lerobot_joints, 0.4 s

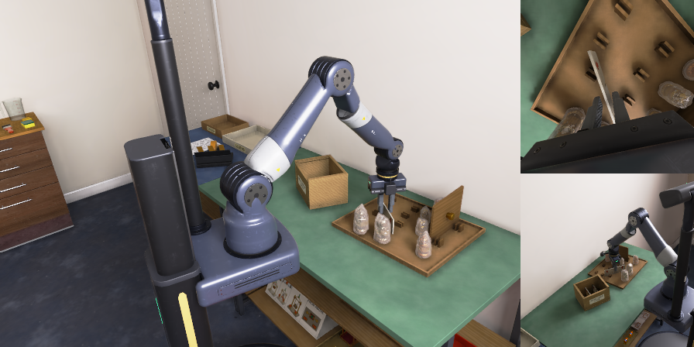R joints -4 54 81 0 45 -63, 555 36 56, 0 0 -100, 92 -38 0, 21. Torso joints 562. Base. Camera -238 -882 782, 33 84 -43, 91 -40 -9
{"j1.pos": -4.1, "j2.pos": 54.1, "j3.pos": 80.9, "j4.pos": 0.1, "j5.pos": 44.7, "j6.pos": -63.5, "grip.pos": 19, "t1.pos": 562.0, "forward.pos": 0.0, "left.pos": 0.0, "turn_left.pos": 0.0}

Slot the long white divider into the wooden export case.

{"j1.pos": -4.1, "j2.pos": 54.3, "j3.pos": 80.9, "j4.pos": 0.1, "j5.pos": 44.5, "j6.pos": -63.4, "grip.pos": 0, "t1.pos": 562.0, "forward.pos": 0.0, "left.pos": 0.0, "turn_left.pos": 0.0}
